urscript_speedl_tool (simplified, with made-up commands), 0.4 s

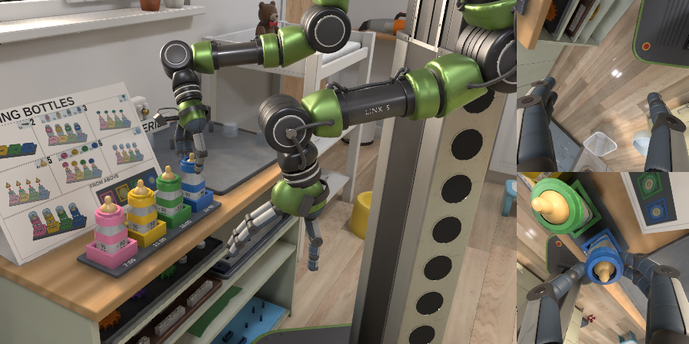R -134 470 1078, 0 100 0, -52 0 86, 45, tips 0 -31 145, 12 31 146, -12 32 147. L 50 473 711, -30 95 -5, 94 30 16, 126, tips 0 75 145, 12 -74 147, -12 -74 147. Base. Camera 592, 2 41 91, 100 -5 0

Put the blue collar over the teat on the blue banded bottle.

right: speedl(in_tool([0.002, 0.000, 0.008, -0.01, 0.01, 0.98]), a=5)
right: rq_move(193)
right: set_thumb([0.000, 0.000, 0.000])
right: set_index([0.000, 0.000, 0.000])
right: set_middle([0.000, 0.000, 0.000])
left: speedl(in_tool([0.000, 0.000, 0.000, 0.00, 0.00, 0.00]), a=5)
left: rq_move(0)
left: set_thumb([0.000, 0.000, 0.000])
left: set_index([0.000, 0.000, 0.000])
left: set_middle([0.000, 0.000, 0.000])
set_base([0.000, 0.000, 0.000])
